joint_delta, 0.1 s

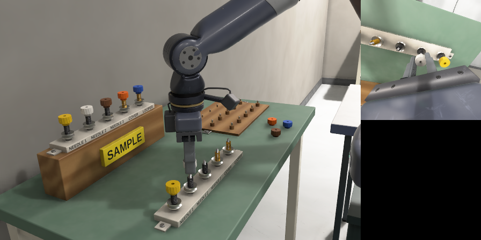R joints -45 50 68 -1 62 -166, 446 385 81, 1 -1 -100, -52 85 -1, 25. Torso joints 529. Base. Camera 123 930 410, 50 -80 -35, -86 -51 -5

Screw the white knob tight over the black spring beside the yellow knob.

R498505500502492479494 B500500500
